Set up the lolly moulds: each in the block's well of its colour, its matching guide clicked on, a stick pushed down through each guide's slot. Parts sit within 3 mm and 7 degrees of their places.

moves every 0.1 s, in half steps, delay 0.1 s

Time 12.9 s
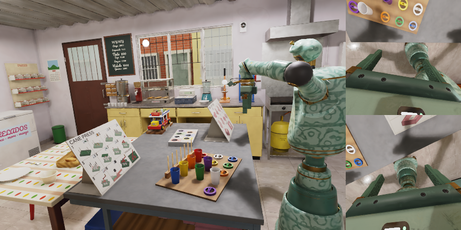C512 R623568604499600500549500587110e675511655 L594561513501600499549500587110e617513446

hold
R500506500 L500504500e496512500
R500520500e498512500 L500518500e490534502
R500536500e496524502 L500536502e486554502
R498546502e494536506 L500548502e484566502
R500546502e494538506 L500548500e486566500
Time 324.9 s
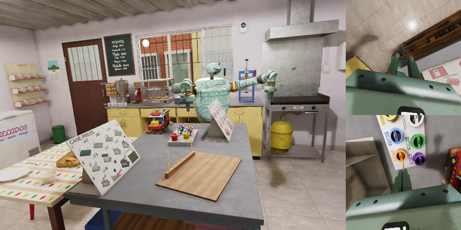C512 R528587664500600501403500525001e511546733 L707583690500600500414500450024e717538761

hold
R500498500
hold
hold
R500506500500502500500
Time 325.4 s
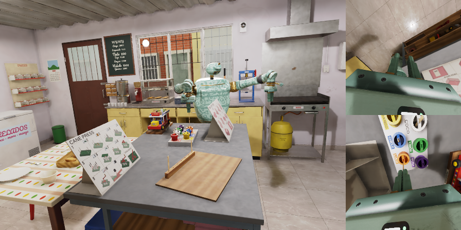C512 R529587661500600500403500525001e514546731 L707583690500600500414500450024e717538761

R498512500500504500500
R498516500500504500500
R500518500
R500518502
R500516502
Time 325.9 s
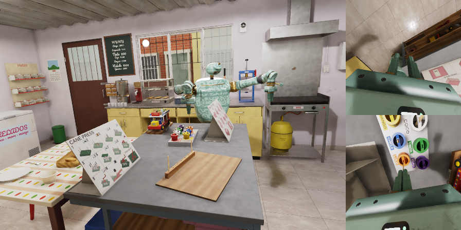C512 R529591661500600500404500527001e514548731 L707583690500600500414500450024e717538761

R500516502
R500516502
R500510502
hold
R500502500
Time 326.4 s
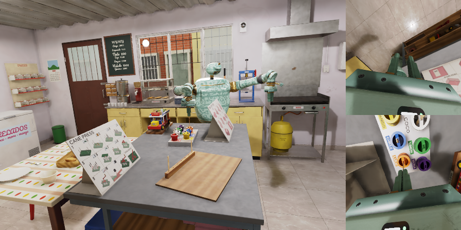C512 R529595661500600500404500527001e513550731 L707583690500600500414500450024e717538761

hold
hold
R500520502
R500538502
R498554500
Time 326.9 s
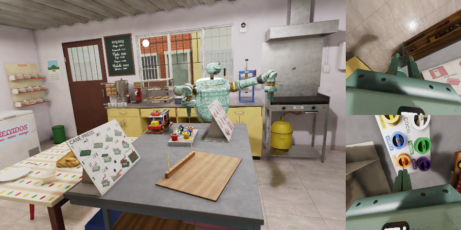C512 R529596661500600500404500527001e513551731 L707583690500600500414500450024e717538761

R500564500
R500564500
R498558500
R500548502
R500536502
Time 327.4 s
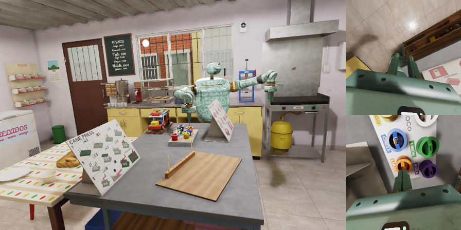C512 R529610661500600500404500527001e512558731 L707583690500600500414500450024e717538761

R498522500
hold
hold
hold
R500504500 L494500500500506500503
